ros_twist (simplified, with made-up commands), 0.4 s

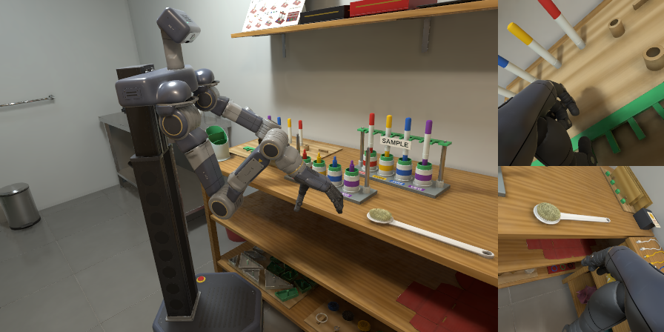R 481 -320 131, 0 0 -100, 100 0 0, 96, tips 15 -12 123, 21 106 124, 4 106 125, -13 107 122, -28 104 102. L 312 537 46, 1 -1 -100, -71 -70 0, 19, tips 16 -23 107, 17 -71 108, 6 -44 74, -10 -40 66, -22 -39 60. Base. Camera 383 -1173 602, -10 93 -36, 99 7 -9

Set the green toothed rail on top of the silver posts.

right_twist: {linear: {x: 0.000, y: -0.001, z: 0.000}, angular: {x: 0.00, y: 0.00, z: 0.00}}
right_gripper: {position: 0.096}
right_thumb: {thumb_x: 0.000, thumb_y: 0.000, thumb_z: 0.000}
right_index: {index_x: 0.000, index_y: 0.000, index_z: 0.000}
right_middle: {middle_x: 0.000, middle_y: 0.000, middle_z: 0.000}
right_ring: {ring_x: 0.000, ring_y: 0.000, ring_z: 0.000}
right_little: {little_x: 0.000, little_y: 0.000, little_z: 0.000}
left_twist: {linear: {x: 0.000, y: 0.002, z: -0.013}, angular: {x: 0.00, y: 0.00, z: 0.00}}
left_gripper: {position: 0.019}
left_thumb: {thumb_x: 0.000, thumb_y: 0.000, thumb_z: 0.000}
left_index: {index_x: 0.000, index_y: 0.000, index_z: 0.000}
left_middle: {middle_x: 0.000, middle_y: 0.000, middle_z: 0.000}
left_ring: {ring_x: 0.000, ring_y: 0.000, ring_z: 0.000}
left_little: {little_x: 0.000, little_y: 0.000, little_z: 0.000}
cmd_vel: {linear: {x: 0.000, y: 0.000}, angular: {z: 0.000}}
